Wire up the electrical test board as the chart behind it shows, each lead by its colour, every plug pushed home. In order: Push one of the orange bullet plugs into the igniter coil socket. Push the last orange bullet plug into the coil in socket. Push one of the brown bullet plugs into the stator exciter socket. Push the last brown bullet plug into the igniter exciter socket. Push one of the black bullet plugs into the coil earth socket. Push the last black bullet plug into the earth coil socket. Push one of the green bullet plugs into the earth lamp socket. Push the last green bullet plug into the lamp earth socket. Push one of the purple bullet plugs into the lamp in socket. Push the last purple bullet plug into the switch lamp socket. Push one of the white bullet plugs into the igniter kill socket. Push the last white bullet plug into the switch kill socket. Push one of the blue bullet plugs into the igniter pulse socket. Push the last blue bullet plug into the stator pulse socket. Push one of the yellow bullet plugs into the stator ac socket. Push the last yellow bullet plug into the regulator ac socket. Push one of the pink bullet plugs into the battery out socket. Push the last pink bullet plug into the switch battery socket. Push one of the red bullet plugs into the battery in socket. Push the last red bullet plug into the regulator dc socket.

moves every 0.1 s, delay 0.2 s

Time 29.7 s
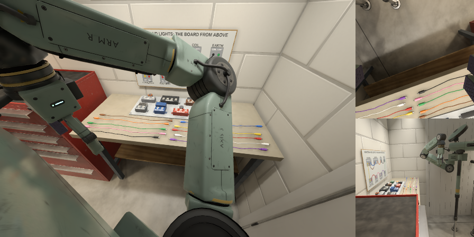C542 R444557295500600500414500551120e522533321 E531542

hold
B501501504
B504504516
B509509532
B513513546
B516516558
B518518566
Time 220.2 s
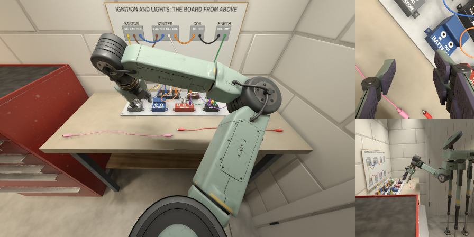C543 R465574353500590544559464572050e552545315 E500543

R518508486489486494500e514498488
R518509486489486495500
R517511487489485496500e512504491
R517512488489485496500e513500488
R516512488489485497500e511503491
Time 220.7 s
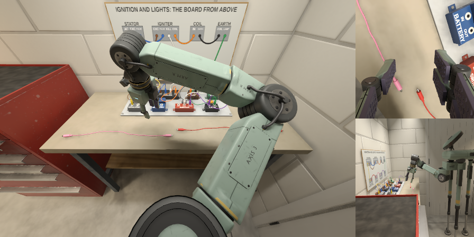C543 R475578346500597526534476591050e559547309 E500543

R515514489489486498500e511502490
R515516489489486498500e510503491
R515516489490487499500e510508493
R514516490492489500500e510508492
R509510493495493500500e507504494
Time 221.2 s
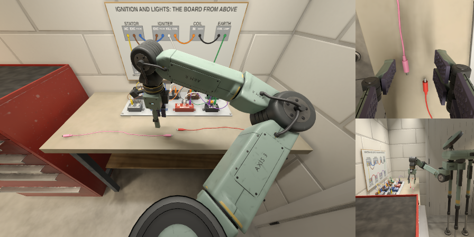C543 R483586340500600506506494600050e565549304 E500543

Re502500498
R500500500
hold
R500502500500501500476
R500513500
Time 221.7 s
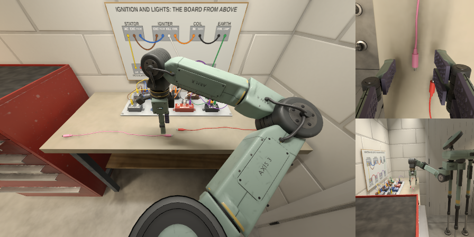C543 R486589337500600499498501600050e567550303 E500543

R501525501
R501529501501501499500
R501525500
R500520500
R500514500
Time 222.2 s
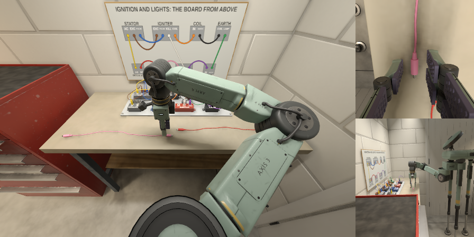C543 R487599337501600500499500600026e569555303 E500543

R499507500
R500502500
hold
R500500500500500500474
R500500500
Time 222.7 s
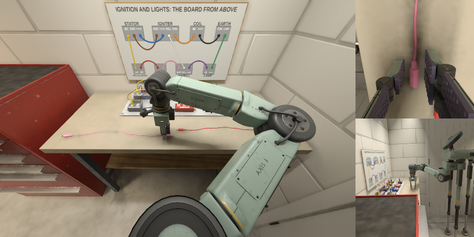C543 R487604337501600500500500600026e569557303 E500543

hold
hold
hold
hold
hold
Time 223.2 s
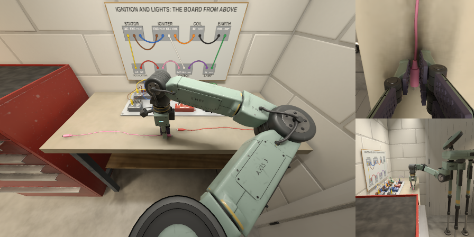C543 R487604337501600500499500600011e569557303 E500543

hold
hold
hold
R500488500501501500500
R500476500502503500500
R500473501506508501500
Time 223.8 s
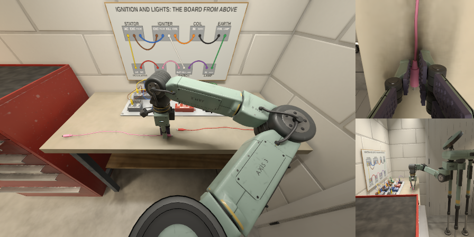C543 R487603337501600501500499600010e569556303 E500543

R500479502510512501500
R499481503512514501500
R499481505511514502500
R499482507511514503500
R499482509512515504500
